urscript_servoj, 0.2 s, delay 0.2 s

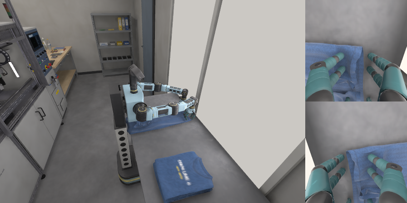R joints 86 -1 -101 30 99 -84 -150, 607 -75 838, -5 0 -100, -100 0 5, 53, tips 18 -34 131, 19 34 131, -19 35 131, -19 -35 131. L joints 80 7 -83 42 -99 89 35, 597 88 838, -5 0 -100, 100 0 -5, 53, tips 18 34 132, 19 -35 131, -19 -35 131, -19 35 131. Torso joints 638. Base. Camera -76 -1068 1810, 23 80 -56, 96 -27 1
servoj([1.5051, -0.0197, -1.7629, 0.5170, 1.7281, -1.4651, -2.6129]) # right
rq_move(135) # right
set_thumb([0.018, -0.034, 0.131]) # right
set_index([0.019, 0.034, 0.131]) # right
set_middle([-0.019, 0.035, 0.131]) # right
set_ring([-0.019, -0.035, 0.131]) # right
servoj([1.3997, 0.1169, -1.4454, 0.7362, -1.7314, 1.5536, 0.6155]) # left
rq_move(134) # left
set_thumb([0.018, 0.034, 0.132]) # left
set_index([0.019, -0.035, 0.131]) # left
set_middle([-0.019, -0.035, 0.131]) # left
set_ring([-0.019, 0.035, 0.131]) # left
set_torso([0.638])
set_base([0.000, 0.000, 0.0000])

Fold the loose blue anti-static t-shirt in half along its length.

servoj([1.5144, -0.0267, -1.7570, 0.5035, 1.7266, -1.4773, -2.6186]) # right
rq_move(136) # right
set_thumb([0.018, -0.035, 0.131]) # right
set_middle([-0.019, 0.034, 0.131]) # right
servoj([1.4124, 0.1192, -1.4421, 0.7397, -1.7283, 1.5649, 0.6167]) # left
rq_move(136) # left
set_thumb([0.018, 0.035, 0.132]) # left
set_middle([-0.019, -0.034, 0.131]) # left
